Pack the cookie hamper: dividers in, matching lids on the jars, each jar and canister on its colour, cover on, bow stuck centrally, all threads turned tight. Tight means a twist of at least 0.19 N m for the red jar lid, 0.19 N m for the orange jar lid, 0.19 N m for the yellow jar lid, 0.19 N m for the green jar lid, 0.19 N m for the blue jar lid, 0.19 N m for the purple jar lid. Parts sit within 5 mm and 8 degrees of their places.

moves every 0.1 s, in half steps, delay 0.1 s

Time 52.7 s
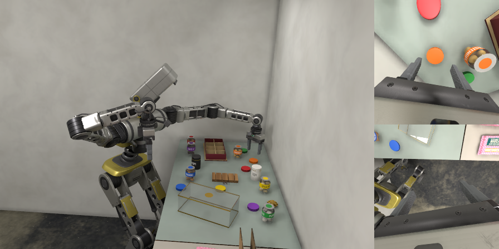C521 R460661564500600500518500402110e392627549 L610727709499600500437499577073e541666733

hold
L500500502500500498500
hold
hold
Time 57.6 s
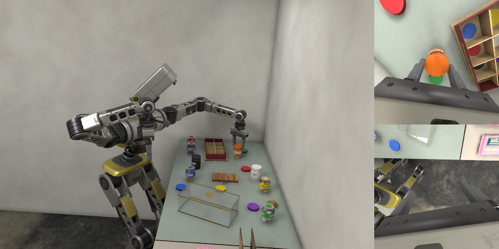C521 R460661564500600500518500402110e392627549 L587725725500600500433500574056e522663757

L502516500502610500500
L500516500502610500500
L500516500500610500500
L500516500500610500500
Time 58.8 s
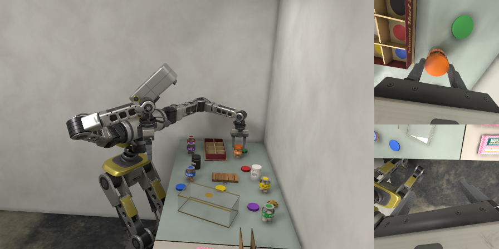C521 R460661564500600500518500402110e392627549 L587725724500600500599500486056e522663756

L498514502500610498500
L498514504500610500500
L498514504500608500500
L498514504500596500500
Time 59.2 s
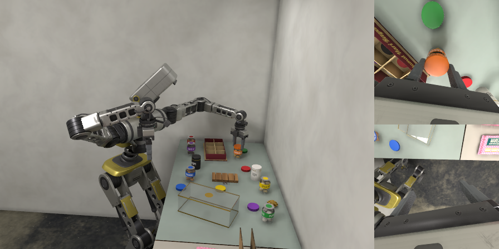C521 R460661564500600500518500402110e392627549 L586725724500600500558500418056e522663757

L498514504500578500500
L498514504500548500500
hold
hold
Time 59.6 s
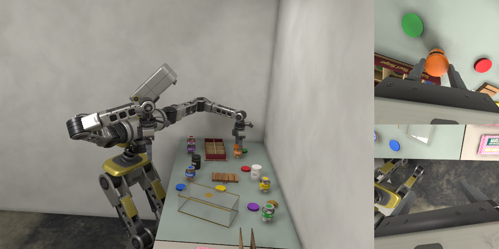C521 R460661564500600500518500402110e392627549 L586725725500600500515500401056e522663757

hold
L498500504
L498482500500500500500
L497446480500492500500
L491416454500482500500
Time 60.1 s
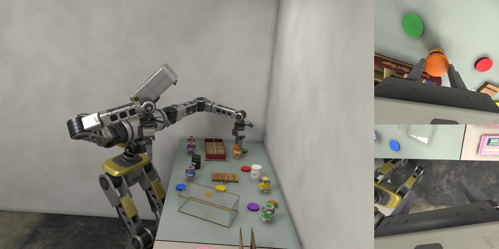C521 R461661564500600500518500402110e392627549 L586724725500600500514500401056e522663757

L485410421500470500500
L481418393500460500500
L476442379500452502500
L476468373500448502500
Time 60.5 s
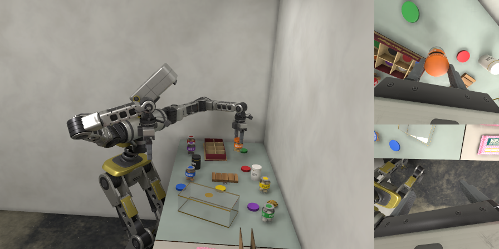C521 R460661564500600500518500402110e392627549 L583706709501600500535500406056e527662753

L475488369500448500500
Re498500500 L475498369500448500500e550496431
L476500371498448500500e547494423
L476496371498448500500e543494415
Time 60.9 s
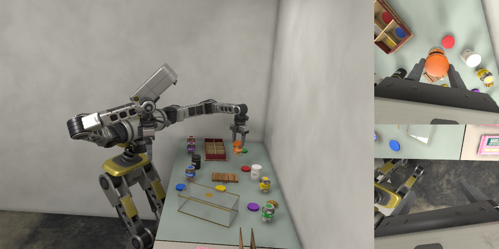C521 R460661564500600500518500402110e392627549 L578702680500600501568501427056e538662738

L478486379500450500500
L481472391500454500500
L485470419498466500500
L489474451498480500500
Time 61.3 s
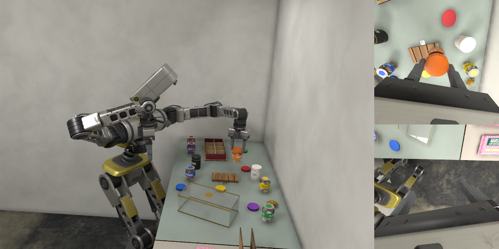C521 R460661564500600500518500402110e392627549 L573699654500600501590500456056e547660719

L497484478
L500494494500498500500
hold
hold
